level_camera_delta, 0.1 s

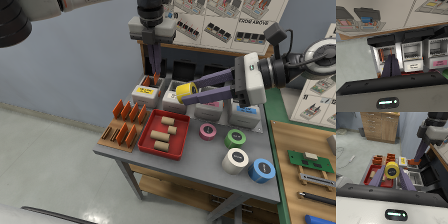R 58 275 311, -83 50 23, 27 0 96, 50. L -41 321 487, 2 100 8, 96 0 -27, 2. Base. Head 12 49. Camera 426, 0 75 66, 100 0 0

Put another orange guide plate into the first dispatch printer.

R500500500500500500491 L500507500500500500498 B500500500
